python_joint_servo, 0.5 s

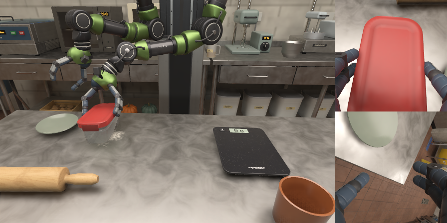R joints 43 -24 129 0 -103 5, 313 -446 134, 45 -50 -74, 50 -55 67, 65, tips 0 -42 146, 12 40 146, -12 40 146. L joints -64 15 71 -25 -34 148, 447 -264 79, 73 4 -68, -1 -100 -7, 92, tips 0 55 146, 12 -54 147, -12 -54 147. Torso joints 813. Camera 1020 -4 387, -88 -5 -46, -6 100 0
right.servo_j([0.743, -0.412, 2.243, -0.001, -1.791, 0.090])
right.gripper.move(0.065)
right.move_thumb(0.000, -0.042, 0.146)
right.move_index(0.012, 0.040, 0.146)
right.move_middle(-0.012, 0.040, 0.146)
left.servo_j([-1.122, 0.253, 1.239, -0.433, -0.591, 2.587])
left.gripper.move(0.092)
left.move_thumb(0.000, 0.055, 0.146)
left.move_index(0.012, -0.054, 0.147)
left.move_middle(-0.012, -0.054, 0.147)
torso.move(0.813)

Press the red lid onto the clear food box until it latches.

right.move_middle(-0.012, 0.041, 0.146)
left.servo_j([-1.088, 0.248, 1.235, -0.294, -0.553, 2.530])
left.gripper.move(0.077)
left.move_thumb(0.000, 0.036, 0.146)
left.move_index(0.012, -0.039, 0.147)
left.move_middle(-0.012, -0.039, 0.147)
